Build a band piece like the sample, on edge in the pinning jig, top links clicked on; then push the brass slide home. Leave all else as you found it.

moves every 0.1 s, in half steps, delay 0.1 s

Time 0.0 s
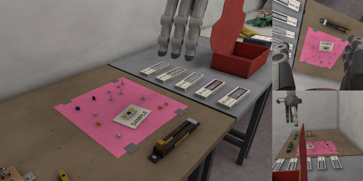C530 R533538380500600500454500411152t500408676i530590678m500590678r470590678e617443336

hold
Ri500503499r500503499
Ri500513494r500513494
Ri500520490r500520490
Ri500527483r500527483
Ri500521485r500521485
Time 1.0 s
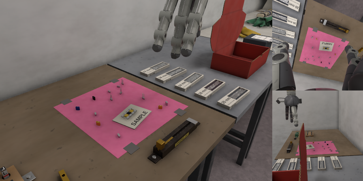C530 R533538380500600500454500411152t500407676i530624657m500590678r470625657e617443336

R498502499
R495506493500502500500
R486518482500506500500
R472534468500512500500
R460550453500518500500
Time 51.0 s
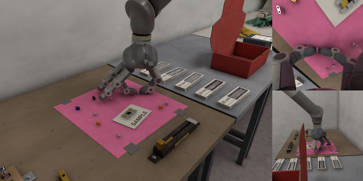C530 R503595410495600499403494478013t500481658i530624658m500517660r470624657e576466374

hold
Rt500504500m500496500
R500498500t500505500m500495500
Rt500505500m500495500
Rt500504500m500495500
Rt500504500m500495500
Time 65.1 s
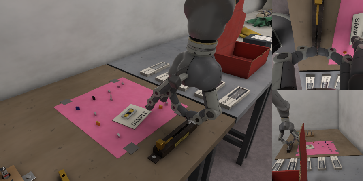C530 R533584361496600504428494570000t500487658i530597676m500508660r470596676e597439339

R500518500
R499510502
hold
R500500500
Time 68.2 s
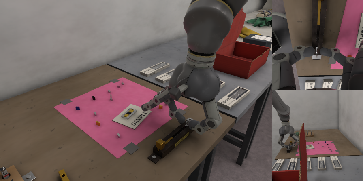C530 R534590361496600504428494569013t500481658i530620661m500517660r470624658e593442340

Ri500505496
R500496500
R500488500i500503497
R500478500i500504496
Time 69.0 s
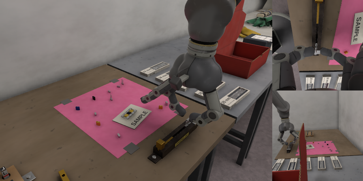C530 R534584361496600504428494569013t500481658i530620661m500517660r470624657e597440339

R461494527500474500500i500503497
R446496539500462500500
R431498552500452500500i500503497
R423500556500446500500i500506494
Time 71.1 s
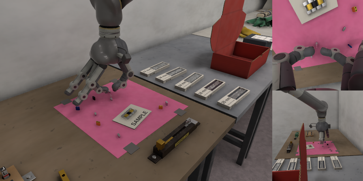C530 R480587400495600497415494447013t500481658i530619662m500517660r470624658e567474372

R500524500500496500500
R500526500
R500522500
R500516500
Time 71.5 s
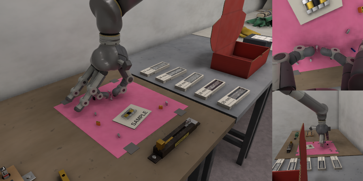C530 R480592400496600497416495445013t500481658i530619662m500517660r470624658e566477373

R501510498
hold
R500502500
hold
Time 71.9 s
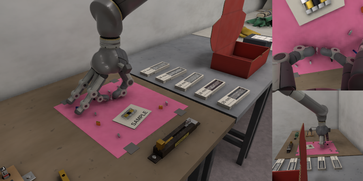C530 R480594400495600497416495445013t500481658i530619662m500517660r470624658e565478373

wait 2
R502498501t500505500m500495500
hold
Rm500495500
Rt500504500m500495500
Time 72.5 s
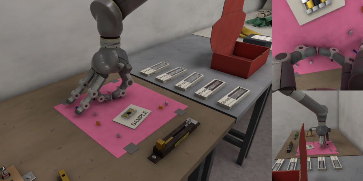C530 R481594400495600497416495445005t500484658i530619662m500513660r470624658e565478373

Rm500495500
Rt500504500m500495500
Rt500499500m500499500
Rt500501499i500505496m500497498r500499500
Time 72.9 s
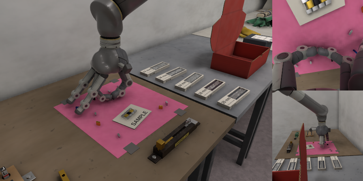C530 R481594400495600497416495445000t500487658i530619662m500509661r470624658e565478373

R500496500t500502498i500501499m500495496r500496503
R500488500t500504497i500496503m500493495r500492506
R500478500i500492506m500494496r500493506
R500468500t500505498i500494505m500493497r500495504
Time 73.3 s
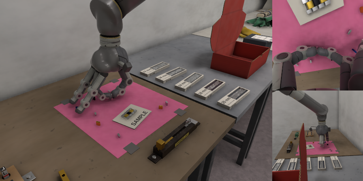C530 R481592400495600497416495445000t500487657i530615665m500508659r470614666e566477373

R500464500i500497502r500497502
R500464500i500499501r500497502
R500474500m500493496
Ri500497502r500498501
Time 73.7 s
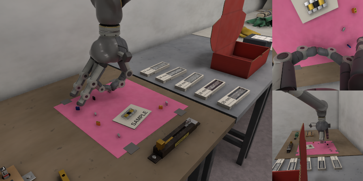C530 R480585400495600497416494445000t500487658i530609669m500508660r470609669e568474372

hold
Ri500499501r500497502
Ri500499500r500496502
R502498497i500501499
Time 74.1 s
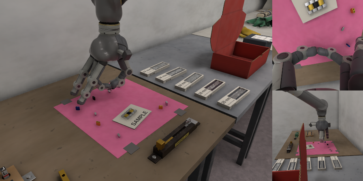C530 R480584400495600497416495445000t500487658i530608671m500508660r470607671e568473372

R507496495500504500500
R520492485500516500500i500504497r500496502
R538490469500530500500
R557488453500542500500r500496502
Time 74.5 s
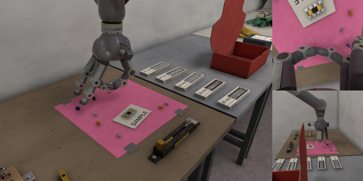C530 R484583398495600497412494453000t500487658i530603674m500508660r470602673e569471371

R573490440500554500500e541432445
R582494432500560500500r500497501e544432435
R583496430500562500500
R582496432498564499500r500497501
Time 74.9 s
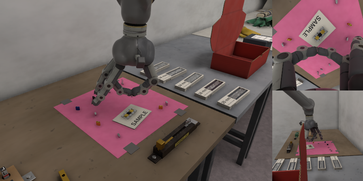C530 R500582384493600500400493493000t500487658i530602674m500508660r470598675e578456359

R582498432498564499500
R582500432500562497500
R582502432500562497500
R574506439498558499500
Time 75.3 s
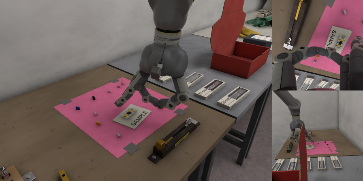C530 R518581369494600503409493541000t500487658i530602674m500508660r470596676e589445346

R562508447498548499500
R545508462498534499500
R526506480500518497500
R511512493500508497500
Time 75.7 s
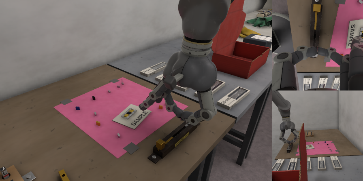C530 R531583359495600504427494568000t500487658i530602674m500508660r470596676e596440338

R502524497
R500526500
R500518500
R500508500
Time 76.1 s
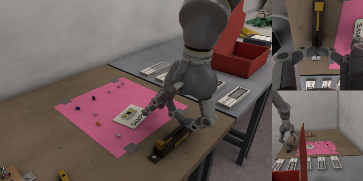C530 R531587358496600504429495570000t500487658i530602674m500508660r470596676e594441338

hold
R500500500
R500500500
hold
R500502500
R500506500
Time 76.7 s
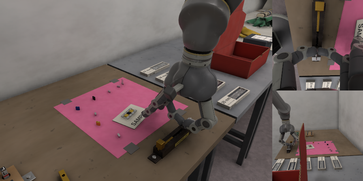C530 R531588358496600504428495570000t500487658i530602674m500508660r470596676e593442338

R502508501
R502508501
R502506501
R502504501
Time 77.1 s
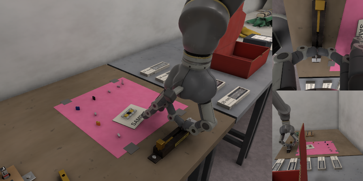C530 R531590358496600504428494570000t500487658i530602674m500508660r470596676e592442338

R503502502
hold
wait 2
Rt500502498i500503498m500496498
Rt500499500i500501500m500499500
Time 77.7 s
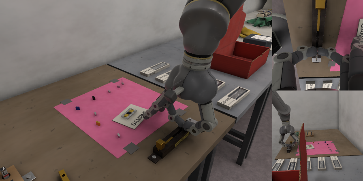C530 R532590359496600504428495570000t500487658i530601674m500508660r470596676e592442339

Rt500498500m500502500
Rt500497500m500503500
Rt500496500m500504500
Rt500493501i500507496m500507500r500508496
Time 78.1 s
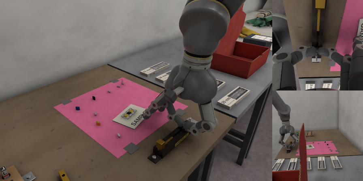C530 R532590359496600504428495570002t500485658i530602674m500510660r470596676e592442339

Rt500493501i500513491r500518490
Rt500494500i500511492r500520488
Ri500510492r500517488
Ri500512491r500512491
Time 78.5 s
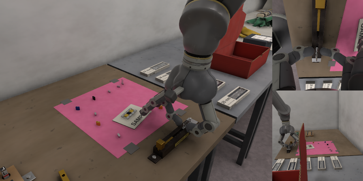C530 R532590359496600504428495570015t500478658i530613667m500517660r470614666e592442338

Rt500501500i500510492r500508493
Rt500503500r500505496
hold
Ri500502499
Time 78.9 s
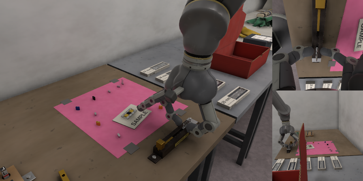C530 R532590359496600504428495570014t500479658i530623658m500517660r470624657e592442338

hold
R499496502
R499488502
R502478501
R503470500
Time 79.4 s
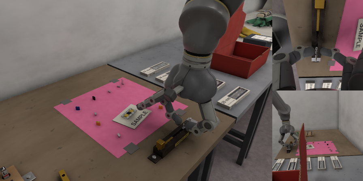C530 R532589359496600504428494570013t500480658i530624658m500517660r470625657e592442338

R499474502500498500500
R494484508500496500500
R483492525500488500500
R470494548500478500500
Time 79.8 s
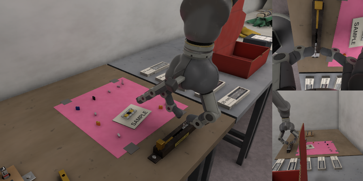C530 R531584360496600504427494569013t500480658i530624658m500517660r470625657e596440338

R456496572500466500500
R444498591500458500500
R438500601500452500500
R435500604500450500500
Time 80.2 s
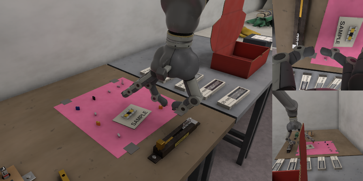C530 R522583374495600503413495549013t500480658i530624658m500517660r470625657e590444346

R435502604499450502500
R437504603500450503500
R437504603502452501500
R437506603502452501500
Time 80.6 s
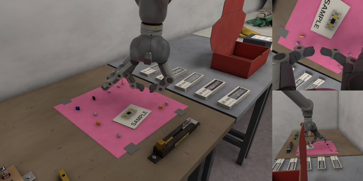C530 R508583397495600500401495512013t500480658i530624658m500517660r470625657e582455362

R438508598500452503500
R444508591500458503500
R455508574500466503500
R465508554502474501500
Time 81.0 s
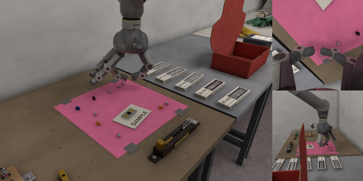C530 R494585419495600498403495477013t500480658i530624658m500517660r470625657e574471377

R477508535502482501500
R486506517
R495502506502498501500
R499500502
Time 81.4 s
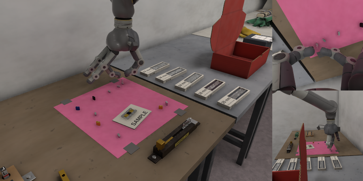C530 R489587428495600497407495463013t500480658i530624658m500517660r470625657e570480383

hold
hold
hold
R500508500
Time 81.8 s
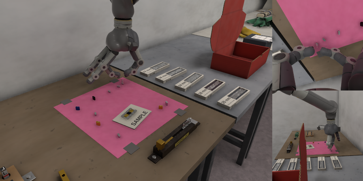C530 R488587428495600498407495462013t500480658i530624658m500517660r470625657e570480383

R500516500
R500524500
R500526500
R500522500
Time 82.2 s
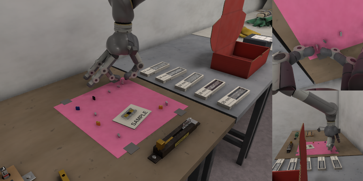C530 R488591428495600498407495463013t500480658i530624658m500517660r470625657e570482383

R500514500
R501508498
R500506500
R500502500
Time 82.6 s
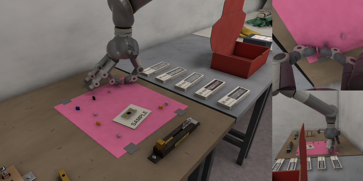C530 R488594428495600498407495463013t500480658i530624658m500517660r470625657e569483384

hold
hold
hold
Rt500504500m500496500
Rm500495500
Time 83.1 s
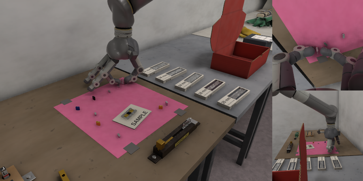C530 R488594428495600498407495463013t500480658i530624658m500517660r470625657e569483384

Rt500504500m500495500
Rt500504500m500495500
Rt500504500m500495500
Rt500504500m500495500
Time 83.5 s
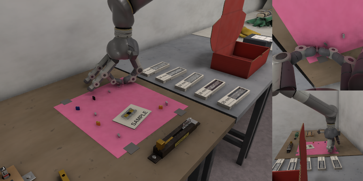C530 R488594428495600498407495463003t500485658i530624658m500511660r470625657e569483384

Rt500504500
Rt500500499m500498498
Rt500501498i500498501m500495496r500497502
R500494500t500503497i500494505m500492495r500493506
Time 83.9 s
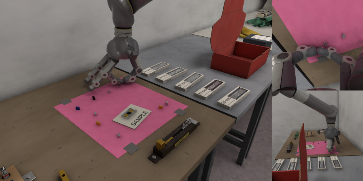C530 R488594428495600498407495463000t500487658i530623658m500509660r470624657e569483384

R500484500i500491507m500493496r500493506
R500472500t500504498i500493506m500493496r500492506
R500466500i500495503r500492506
R500464500i500498502r500492506
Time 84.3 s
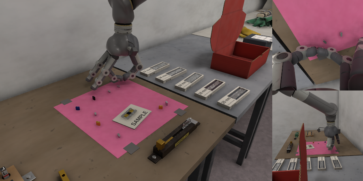C530 R488590428495600498407495463000t500487657i530611668m500508660r470615665e570482383

R500468500i500496502r500492505
R500480500i500493504r500492505
Ri500493504r500494504
Ri500493504r500493504
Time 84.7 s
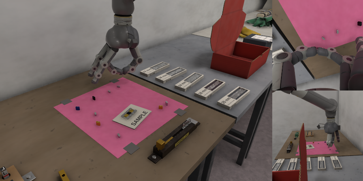C530 R488584428495600498407494463000t500487657i530605672m500508660r470606671e571479382

Ri500495503r500495502
hold
R502498494500502500500i500498501r500497501
R508494486500506500500r500495502
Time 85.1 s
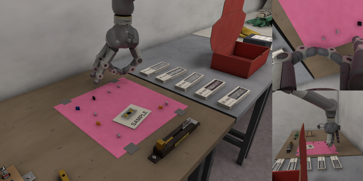C530 R488584428495600498407495463000t500487657i530599675m500508660r470600674e571479382

R520490465500516500500
R533492442500526500500
R545492421500534500500
R552492408500542500500
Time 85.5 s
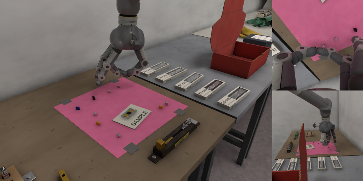C530 R494583418494600499403494477000t500487657i530598675m500508660r470595676e574471378

R555492401500546500500
R557494399498546499500
R557498399498546499500
R557500402500546497500
